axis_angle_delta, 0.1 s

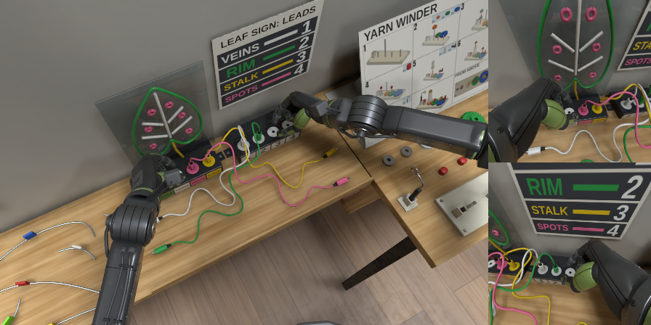R 649 -132 95, 12 59 -80, 98 -17 2, 8, tips 16 30 124, 16 63 126, 6 44 70, -10 42 61, -21 40 56. L 652 127 95, 15 -57 -80, -98 -17 -6, 9, tips 16 -30 124, 15 -65 125, 6 -43 69, -10 -41 61, -22 -40 57. Base. Camera 265 149 858, 40 -19 -90, -45 -89 -1

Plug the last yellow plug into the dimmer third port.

right position: -1.4 -1.8 0.5; rotation: -0.99 0.08 0.11 13.2; gripper: 0.9; thumb: -0.1 -0.1 0.1; index: -0.1 0.1 0.0; middle: -0.1 0.0 0.2; ring: 0.0 -0.2 0.4; little: 0.1 0.0 0.2
left position: -0.8 1.8 0.6; rotation: 0.99 0.07 -0.15 13.2; gripper: 0.9; thumb: 0.0 0.0 0.0; index: 0.0 0.0 0.0; middle: 0.0 0.0 0.2; ring: 0.0 0.2 0.3; little: 0.0 0.0 0.1
base: 0.0 0.0 0.0
